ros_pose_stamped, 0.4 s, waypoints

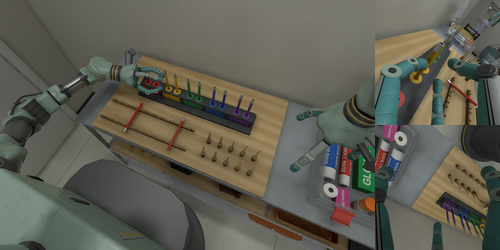R 460 -348 1092, 0 0 -100, -13 99 0, 142, tips 0 -82 147, 71 41 147, -71 41 147. L 571 189 938, 34 -92 -18, -35 -30 89, 38, tips 0 27 146, 23 -14 146, -24 -14 147. Base. Camera 161 -168 1565, 40 24 -89, 45 -89 -4
right_pose: {position: {x: 0.4598, y: -0.3475, z: 1.0924}, orientation: {x: -0.064, y: 0.998, z: 0.000, w: 0.000}}
right_gripper: {position: 0.1421}
right_thumb: {thumb_x: 0.0000, thumb_y: -0.0818, thumb_z: 0.1467}
right_index: {index_x: 0.0707, index_y: 0.0408, index_z: 0.1467}
right_middle: {middle_x: -0.0707, middle_y: 0.0408, middle_z: 0.1467}
left_pose: {position: {x: 0.5712, y: 0.1888, z: 0.9375}, orientation: {x: 0.767, y: -0.038, z: 0.249, w: 0.590}}
left_gripper: {position: 0.0383}
left_thumb: {thumb_x: 0.0000, thumb_y: 0.0274, thumb_z: 0.1463}
left_index: {index_x: 0.0230, index_y: -0.0136, index_z: 0.1462}
left_middle: {middle_x: -0.0237, middle_y: -0.0137, middle_z: 0.1467}
base: {forward: 0.0000, left: 0.0000, turn_left: 0.000}

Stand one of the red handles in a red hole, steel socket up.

right_pose: {position: {x: 0.4603, y: -0.3477, z: 1.0921}, orientation: {x: -0.064, y: 0.998, z: 0.001, w: 0.000}}
left_pose: {position: {x: 0.5309, y: 0.1653, z: 0.9359}, orientation: {x: 0.907, y: 0.084, z: 0.056, w: 0.409}}
left_gripper: {position: 0.0401}
left_thumb: {thumb_x: 0.0000, thumb_y: 0.0279, thumb_z: 0.1462}
left_index: {index_x: 0.0235, index_y: -0.0136, index_z: 0.1462}
left_middle: {middle_x: -0.0248, middle_y: -0.0145, middle_z: 0.1466}
base: {forward: 0.0001, left: -0.0001, turn_left: 0.000}
